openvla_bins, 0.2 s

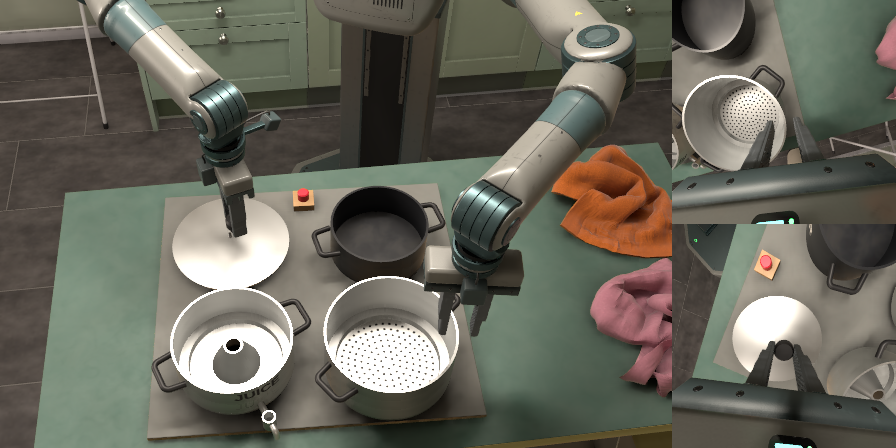R -175 -6 1372, 0 63 78, 40 71 -58, 33. L 185 152 1187, -1 63 78, 100 5 -2, 36. Base. Camera 2016, 1 -63 -78

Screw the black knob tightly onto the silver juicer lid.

123 127 131 128 124 122 47 128 128 128 128 128 128 72 128 128 128
